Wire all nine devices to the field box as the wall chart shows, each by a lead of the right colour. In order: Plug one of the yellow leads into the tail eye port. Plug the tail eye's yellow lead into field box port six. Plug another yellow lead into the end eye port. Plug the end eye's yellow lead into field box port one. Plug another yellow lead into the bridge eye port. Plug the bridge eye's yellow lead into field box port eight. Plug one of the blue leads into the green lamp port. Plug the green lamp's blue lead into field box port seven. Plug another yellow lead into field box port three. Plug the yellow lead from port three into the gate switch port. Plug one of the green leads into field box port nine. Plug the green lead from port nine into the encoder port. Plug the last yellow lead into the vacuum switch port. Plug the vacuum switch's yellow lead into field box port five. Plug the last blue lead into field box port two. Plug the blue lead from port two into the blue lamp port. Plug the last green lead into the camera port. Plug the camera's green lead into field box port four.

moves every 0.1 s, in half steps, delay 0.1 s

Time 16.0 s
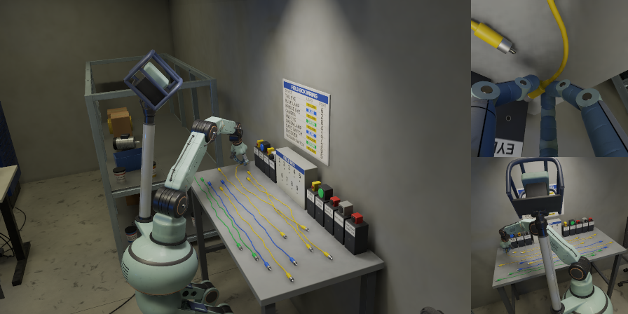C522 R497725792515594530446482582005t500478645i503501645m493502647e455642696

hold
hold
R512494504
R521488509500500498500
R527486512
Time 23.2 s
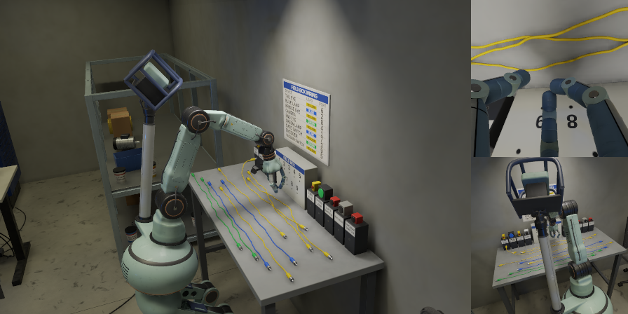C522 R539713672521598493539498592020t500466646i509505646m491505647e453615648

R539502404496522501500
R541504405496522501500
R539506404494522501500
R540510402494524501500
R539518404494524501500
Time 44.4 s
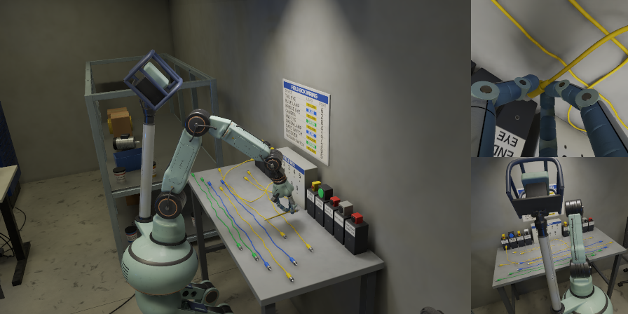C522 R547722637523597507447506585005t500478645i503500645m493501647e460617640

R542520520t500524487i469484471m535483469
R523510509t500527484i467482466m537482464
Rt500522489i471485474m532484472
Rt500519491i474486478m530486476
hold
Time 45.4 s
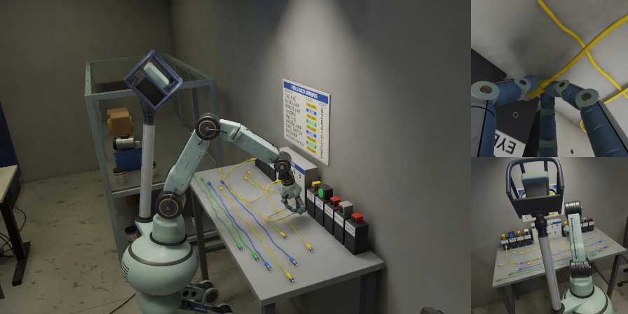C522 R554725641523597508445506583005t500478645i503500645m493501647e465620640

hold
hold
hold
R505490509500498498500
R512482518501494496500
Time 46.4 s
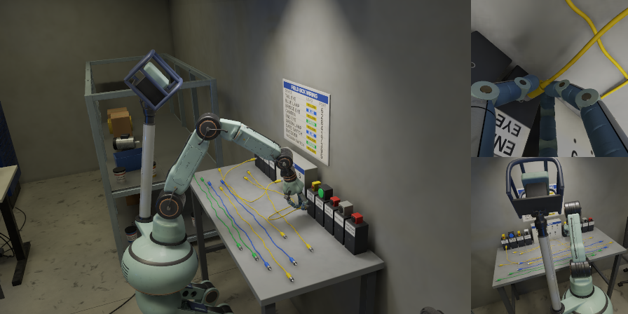C522 R558722644525596509443507582005t500478645i503500645m493501647e466620641

hold
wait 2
R504502501
R508502503
R510502503
R512500504
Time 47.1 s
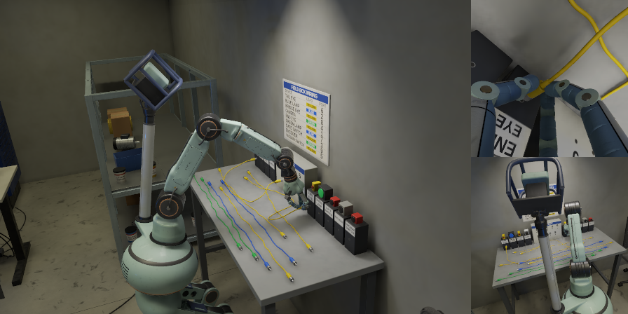C522 R559722644525596509443507582005t500478645i503500645m493501647e467621641

R511498506
R515498506t500521489i472485475m531484473
R517500506t500524487i469484470m534483468
R519500507t500527485i466482466m536481464
R517500506t500528484i464481463m537481462
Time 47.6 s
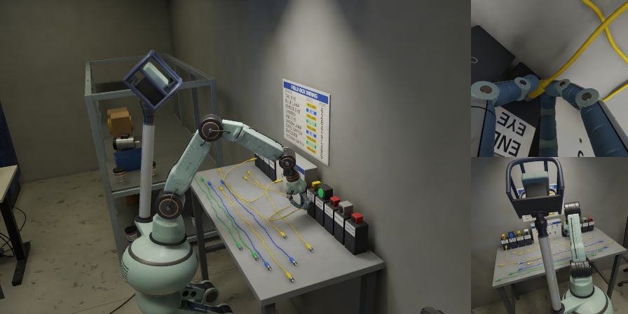C522 R561722645524597509443507582005t500478645i504500646m494501647e469622641

hold
hold
hold
hold
hold
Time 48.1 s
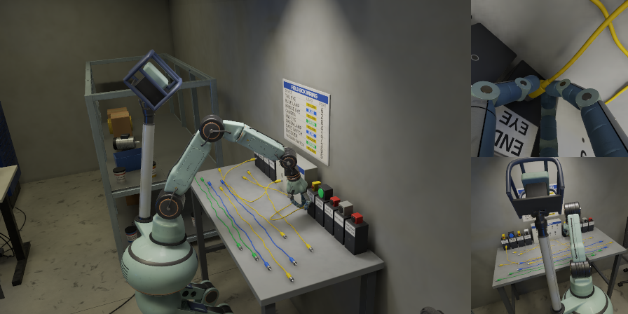C522 R562722645524597509443507582004t500479645i504501646m494502647e469622641

R504500501
R498500498
hold
R498500500
Rt500522488i469484472m533483470
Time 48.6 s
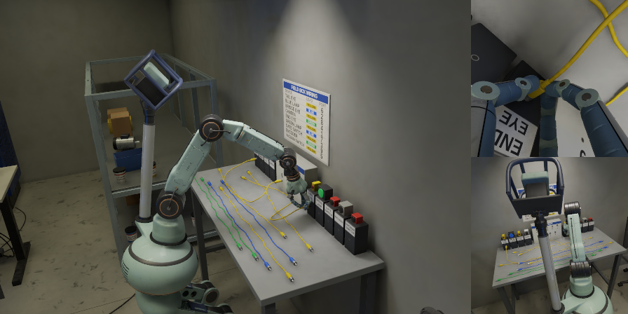C522 R561722645525596509443507582004t500479645i503500645m494501647e468622641

Rt500519491i473486478m530485476
Ri473486477
Rm530485475
hold
Rt500516492i476487480m528487478
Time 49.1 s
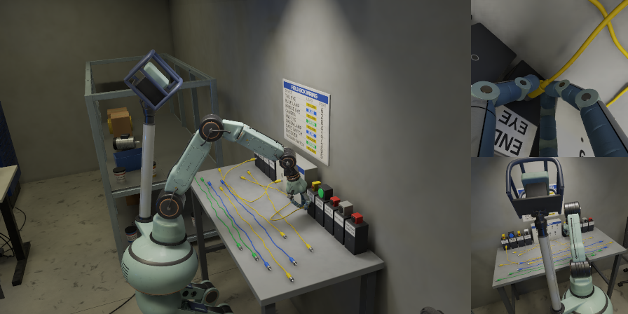C522 R561722645525596509443507582005t500478645i503500646m493501647e468622641

Rt500484500i506505501m498504499
Rt500484499
Rt500484498i505505501
Rt500493500
Rt500502502
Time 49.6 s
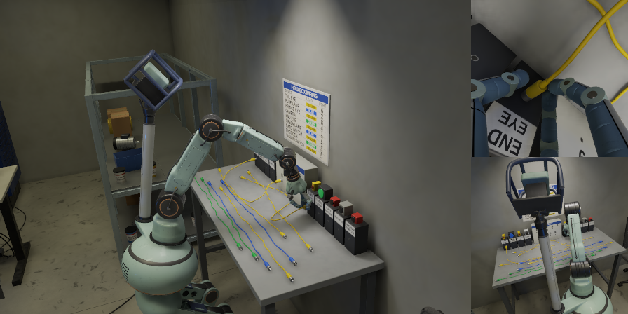C522 R561722645525596509443507582022t500462644i508505646m492505646e468622641

hold
Rt500505501
Rt500502501
hold
hold
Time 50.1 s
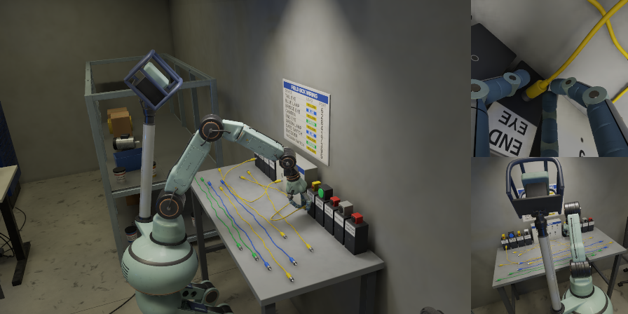C522 R561722645525596509443507582020t500466647i509505647m491505646e468622641

hold
R494480499
R486462498
R476464501500512500500
R471478508500526502500
R468486514500534502500
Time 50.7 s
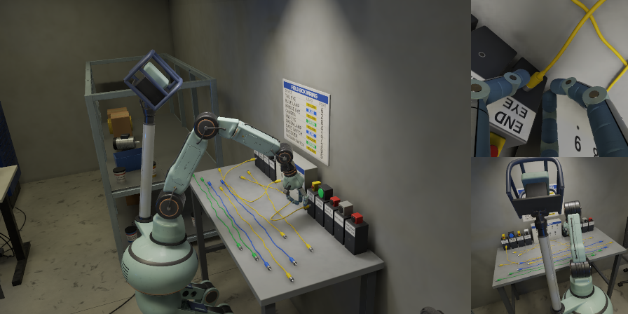C522 R557715646525597507451507587020t500466647i509505647m491505646e462618641

R464488515502536502500
R462490515502536502500
R463490517500536502500
R465490519500536502500
R467492522500538502500
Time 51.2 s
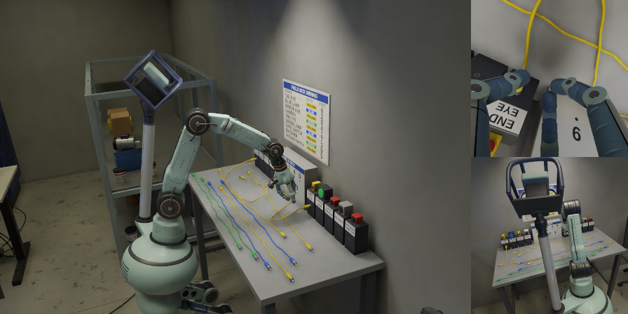C522 R547713650525597499483506598020t500466647i509505647m491505646e453614643

R470494524500538502500
R472494526500538502500
R474496531500538502500
R477498533502536500500
R479500535502538500500
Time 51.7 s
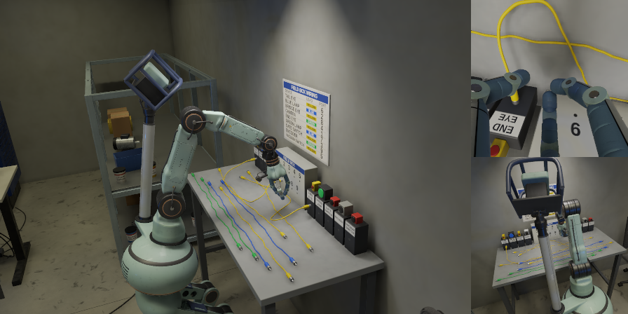C522 R539711657522597490518506598020t500466647i509505647m491505646e449613645

R481500538500538500500
R482500540500538502500
R484500540502536502500
R485502538502536500500
R485502538500538500500
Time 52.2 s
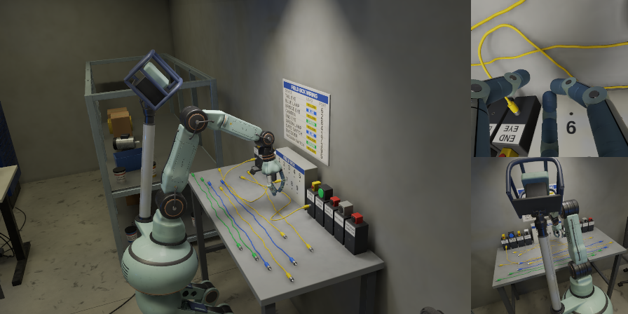C522 R534711668517597483551506586020t500466647i509505647m491505646e451614648

R484500540500538500500
R482502540500536500500
R482502540502536500500
R483502538502538500500
R485502538500538500500
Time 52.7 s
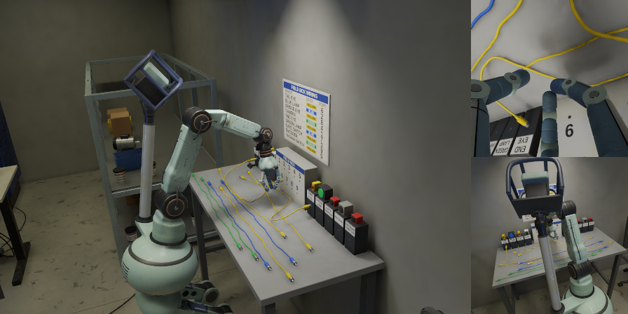C522 R529711678511597478578506562020t500466647i509505647m491505646e454616652

R484502540500536502500
R484500540502536500500
R484500540502538500500
R482502540500538500500
R483502538500538500500
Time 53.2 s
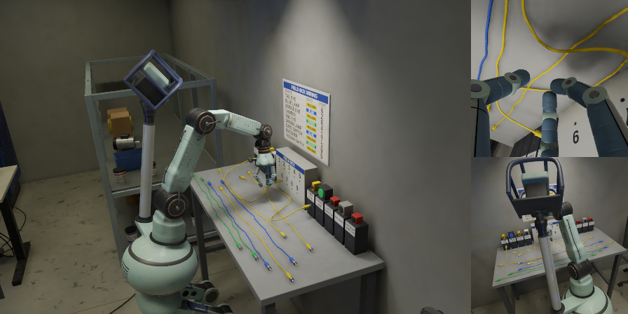C522 R525712689502597475595506532020t500466647i509505647m491505646e457619658

R483502538502536500500
R485502538502536502500
R484500540500536500500
R485502538500536500500
R483500538502538500500
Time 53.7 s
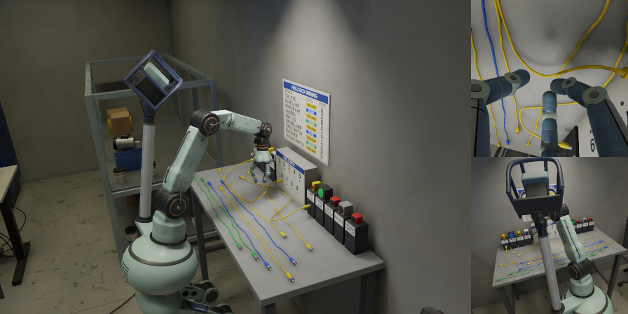C522 R520712700494597476600506497020t500466647i509505647m491505646e460622663

R485502538502538500500
R485502536500536500500
R483502538500536502500
R483500538502536502500
R485500538502538500500
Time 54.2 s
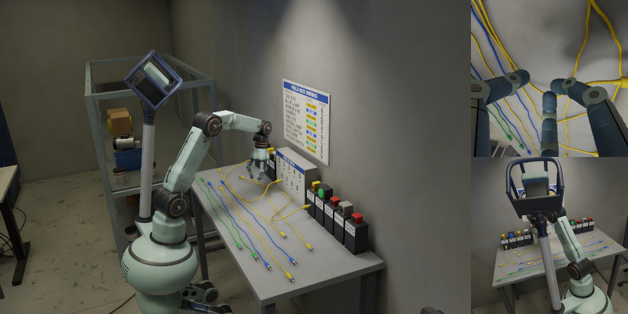C522 R515712711486597480593506463020t500466647i509505647m491505646e463626667

R483502538500536500500
R482502540500536500500
R485500538500538500500
R485500536502538500500
R483502536502536500500
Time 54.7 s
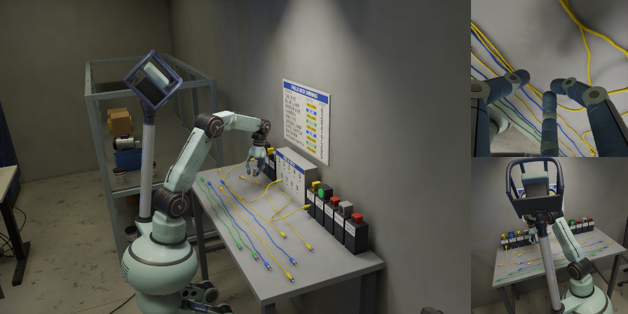C522 R511712721480597486574506433020t500466647i509505647m491505646e464628671

R483502538500536500500
R482500540500538500500
R483502538502538500500
R483504536502536500500
R485504536500536500500
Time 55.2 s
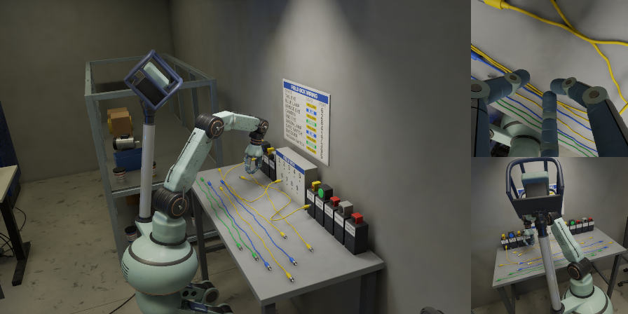C522 R506713732477597494546506412020t500466647i509505647m491505646e463630674

R485506536500538500500
R483508536502538500500
R483508536502536500500
R485510536500536500500
R485512536500538500500
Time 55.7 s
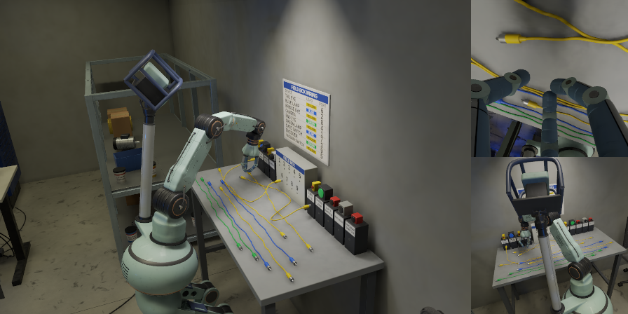C522 R502715742476597502513505401020t500466647i509505647m491505646e463631677

R483514534502536500500
R484516532502536500500
R485516532502536500500
R485516532500536500500
R486518530500534500500
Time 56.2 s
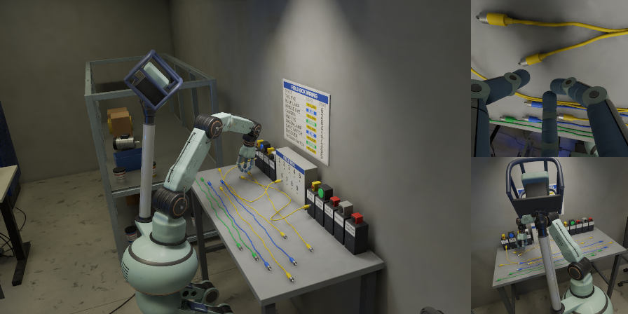C522 R498719751478597510478505403020t500466647i509505647m491505646e461631679

R489514523502526500500
R492508515502516500500
R497504508500508500500
R500502502
hold
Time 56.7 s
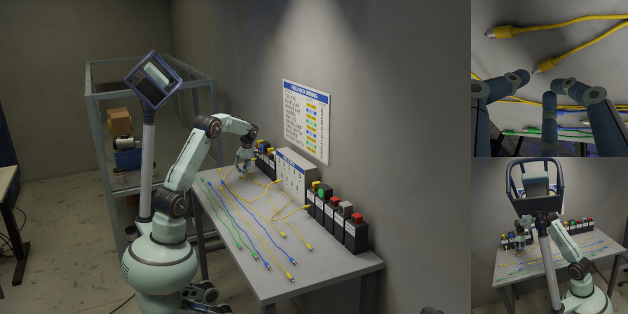C522 R496722755480597513465505407020t500466647i509505647m491505646e461632680

hold
R498518498
R497538495
R499550496500498498500
R498550498
R498544500
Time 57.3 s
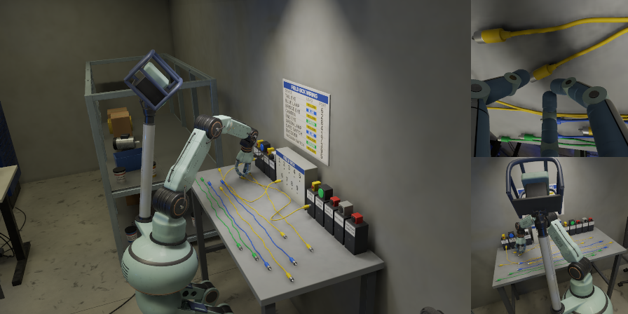C522 R495730754480597513466506406020t500466647i509505647m491505646e462634681

R500532500
R500516500
Ri506503504m501500501
R500512502i508505506
Ri509506506m502501502
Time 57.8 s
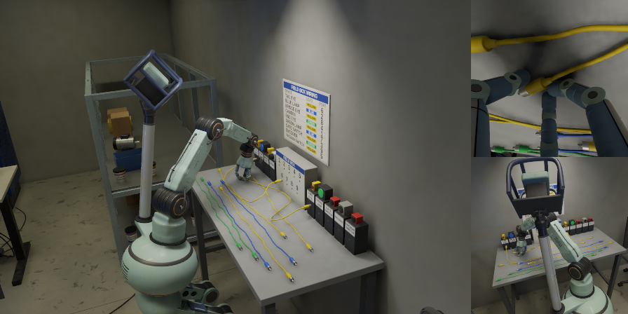C522 R495734754481597514466506406018t500466647i505503645m491505646e463635682

Rt500505500i499500502m504498500
Ri498499502m505498500
Rt500505500
Rt500505500
Rt500506498i495497497m509496495
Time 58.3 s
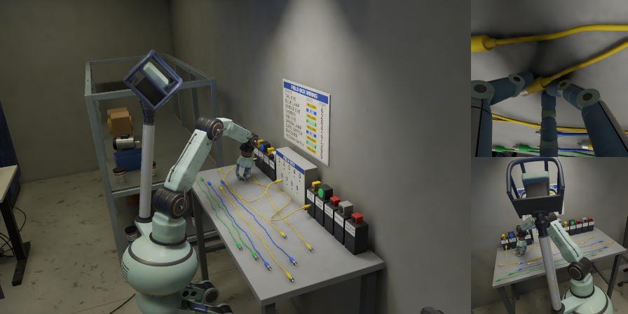C522 R495734754480597514466506406012t500471647i504501646m491504648e463635682

R498516502500500500500t500518493i480489485m524488483
Rt500527486i469483470m535481468
Rt500530483i466482464m537481463
R499512504i466482465m538482464
hold
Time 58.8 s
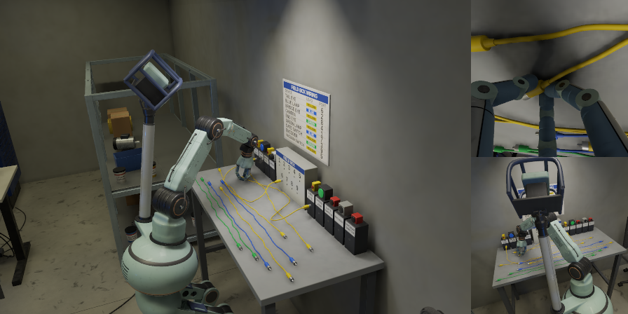C522 R495734754480597514466506406006t500477645i502500645m493500645e463634682

R500508502t500527485m537483465
R500498502
R502486500
R504480499500494500500t500525487i469483469m535484468
R506484497500486500500t500519491i474486477m530487476
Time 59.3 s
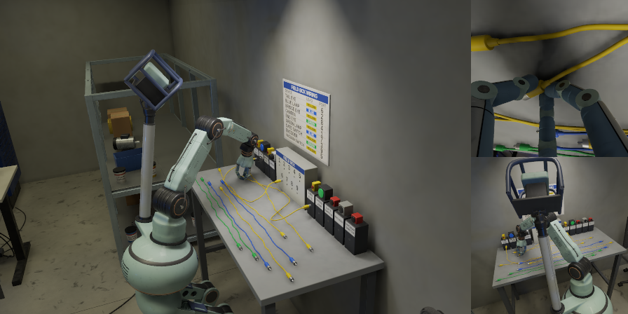C522 R496732754480597513467506406006t500477645i502500645m493500646e462634681

R508494497500480500500i475486479m529487478
R511500495500472500500t500519492
R515500496500468500500
R515500494500468500500t500519491i474486478m529487477
R515500494500468500500
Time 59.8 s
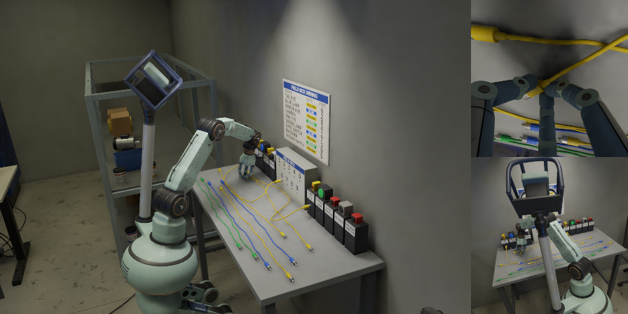C522 R499731752477597508492506401006t500476645i503500645m493500646e465637683

R515502494498468500500
R513502494498468500500
R513502496500468500500
R510502497500474500500
R506506497500480500500
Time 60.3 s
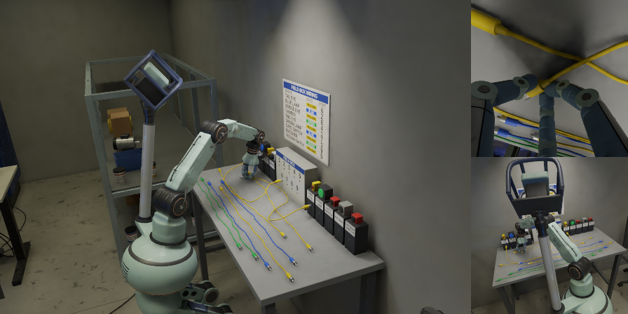C522 R502732751476597501521506402006t500476645i503500645m493500646e467641686

R504512499
R502518498
R502514500
hold
Rt500521490i473486476m531486475
